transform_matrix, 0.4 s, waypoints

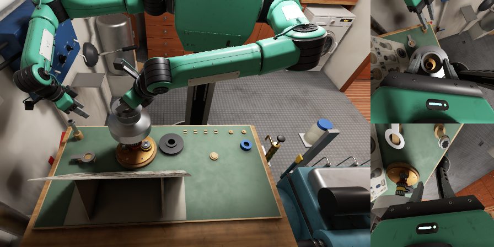R 458 -484 1095, -29 31 -91, -74 -68 0, 48. L 506 -282 1208, -24 -59 -77, -93 38 0, 58. Base. Camera 980 -78 1685, -65 0 -76, -7 100 6
right matrix: 0.612 -0.738 -0.285 0.458 -0.671 -0.675 0.307 -0.484 -0.419 0.003 -0.908 1.095; gripper: 0.048
left matrix: -0.289 -0.925 -0.245 0.506 -0.712 0.379 -0.591 -0.282 0.640 0.003 -0.769 1.208; gripper: 0.058
base: 0.000 0.000 0.000

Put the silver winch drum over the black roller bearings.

right matrix: 0.612 -0.738 -0.285 0.457 -0.671 -0.675 0.307 -0.485 -0.419 0.003 -0.908 1.095
left matrix: -0.293 -0.925 -0.242 0.506 -0.726 0.380 -0.574 -0.283 0.622 0.008 -0.783 1.131; gripper: 0.047
